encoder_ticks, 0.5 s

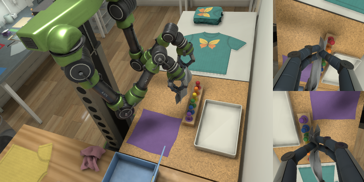R joints -42 10 131 -26 -107 -154, 408 12 214, -2 0 -100, -100 -1 2, 0, tips 0 -13 143, 12 1 145, -12 3 144. L joints -8 -2 146 -12 -105 -169, 406 200 214, -1 0 -100, 98 18 -1, 0, tips 0 9 143, 12 -5 145, -12 -4 145. Torso joints 579. Camera 664 -714 1096, -39 56 -73, 91 37 -20
1571,2160,3538,1753,826,295,0,0,-13,143,12,1,145,-12,3,144,1961,2027,3705,1914,850,121,0,0,9,143,12,-5,145,-12,-4,145,579

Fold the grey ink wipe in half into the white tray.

1574,2163,3538,1752,824,292,0,0,-7,140,12,-6,142,-12,1,142,1961,2032,3703,1916,845,120,0,0,3,141,12,2,142,-12,1,142,579
